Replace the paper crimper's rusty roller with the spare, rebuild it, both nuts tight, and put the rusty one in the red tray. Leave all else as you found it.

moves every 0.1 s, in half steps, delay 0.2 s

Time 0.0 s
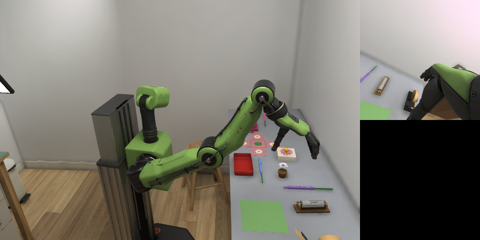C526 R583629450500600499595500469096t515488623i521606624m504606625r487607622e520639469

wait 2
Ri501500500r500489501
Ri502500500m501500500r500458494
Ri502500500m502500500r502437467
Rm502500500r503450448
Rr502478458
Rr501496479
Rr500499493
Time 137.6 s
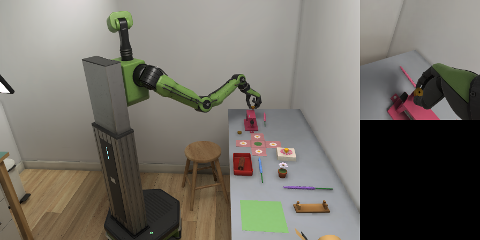C526 R606689677500600500599500514018t516531624i523564625m505564625r490543555e523662633

Rt501522492i499487496m500489496
R498504501502502499500m500490496
R498508499504506501500t501520493i498489496
R499510498511516501500t501517494i498490497m500491496
R499506496519526501500t501515495i498491497m500492497
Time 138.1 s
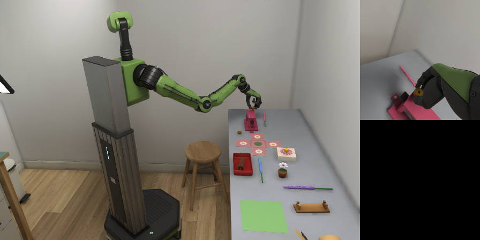C526 R606691677500600500599500513017t515531624i524564625m506564625r490543555e523662633

R498502494525534499500
R498502492527536499500t502516495
R498502494516524499500t502518494i498489497m500491497
R499502496506510500500t502519493i498488496m500490496
Rt502520493
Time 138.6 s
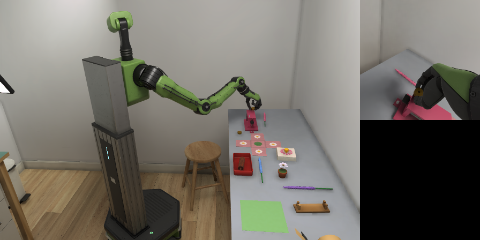C526 R606692677503598518599499488018t515531624i524564625m506564625r490543555e521665630

hold
hold
R496500501500500500500t501510497i499494498m500495498
R494498502t499500500i499500500m500499500
R490498501t500498500i500501500m500501500
R487500498t500497500i500502500m500502500
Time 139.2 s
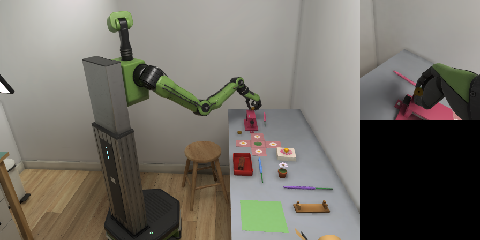C526 R606692677503598520599500486019t515531624i524566626m506565625r490543555e521666630

R484500494494496502500t500496500i500502499m500502499
R485500490490492503500t500496500i499500499m500501499
R485498484486488502500
R485498475484486503500i498493499
R483498470482488503500i497490499m500499500
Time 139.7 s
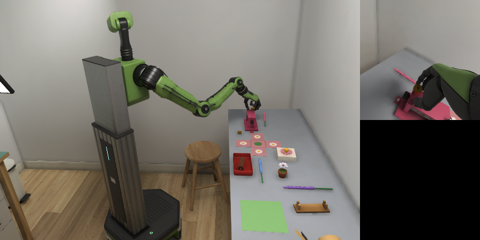C526 R603691675502599514600500490032t515527624i526577626m506569625r490543555e520667628

R488498474484488503500i498487498
R527498499485482500500i499489498
R569498524487474499500t500499500i500498499r500499503
R559500539492474500500i500503501m500501501r500499505
R522500539498482499500t500498501i500504501r500499506
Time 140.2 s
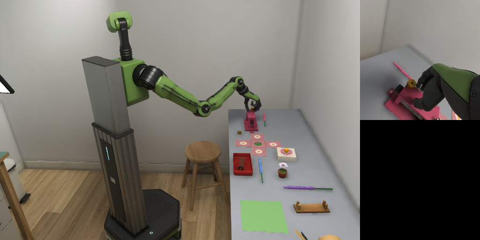C526 R608691672500600501600500505026t515526624i523565624m506568624r490543556e524662630

R500498537499486498500r500499505
R502498541501488498500t507502501r500499504
R512500542501488498500t509505500
R515500537501490498500t511511499
R485500519t507515498
